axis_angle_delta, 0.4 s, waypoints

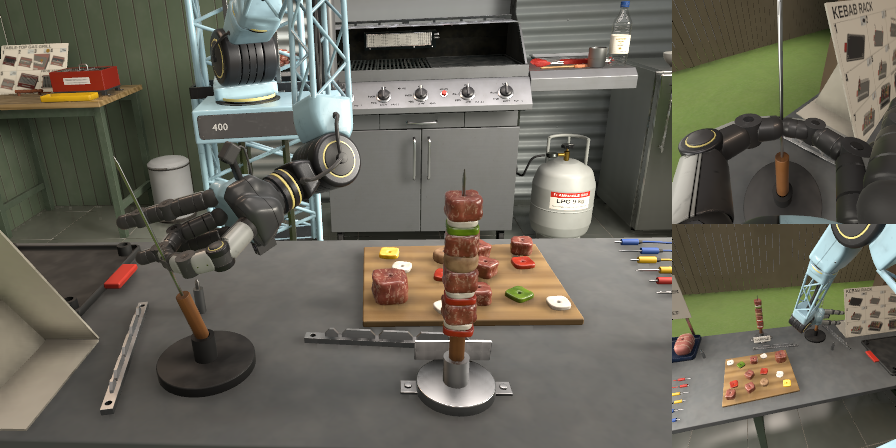R 842 -26 970, 61 -75 -25, -79 -62 -6, 0, tips 0 -12 156, 30 119 162, 0 5 159, -30 117 163. Base. Camera 1487 181 1278, -92 1 -38, 3 100 -5

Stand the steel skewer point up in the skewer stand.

position: -1.7 2.1 -0.4; rotation: -0.77 -0.63 -0.09 12.3; thumb: 0.0 0.3 -0.1; index: 0.0 0.1 -0.1; middle: 0.0 -0.1 0.1; ring: 0.0 -0.1 0.1
base: 0.0 0.0 0.0
